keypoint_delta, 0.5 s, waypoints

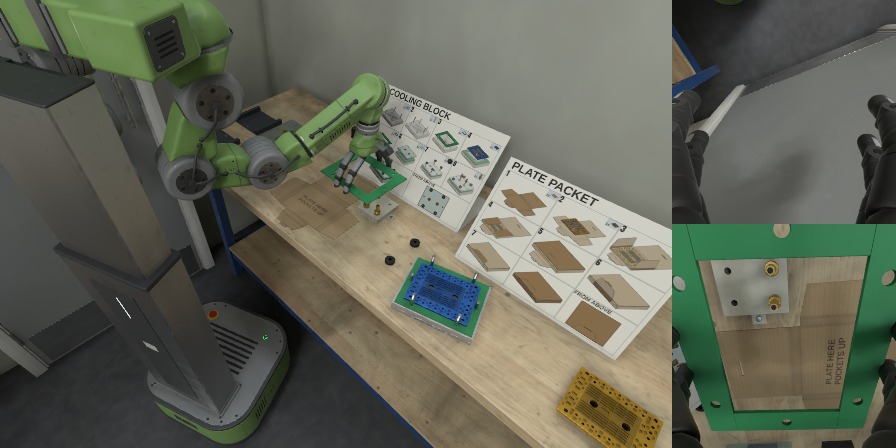R 81 690 876, -1 100 0, -74 -1 -67, 126, tips 18 -84 140, 18 86 139, -18 86 139, -18 -85 140. L -848 841 1011, 0 100 0, -93 0 -36, 126, tips 18 74 147, 18 -74 147, -18 -74 147, -18 74 147. Base. Camera 832, 0 71 70, 100 0 0

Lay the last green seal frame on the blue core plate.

R571503396490500509511500488t500526509i500464511m500464511r500535510 L500500500500500500500500500 B500500500
